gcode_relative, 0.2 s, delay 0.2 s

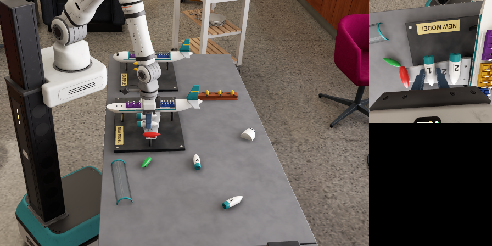R 135 -421 93, 0 0 -100, 58 81 0, 29. Base. Camera -779 -1566 1073, 58 60 -55, 74 -67 5

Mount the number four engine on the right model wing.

G91 G1 X0.0 Y0.0 Z5.7 A0.0 B0.0 C0.0 S33.5
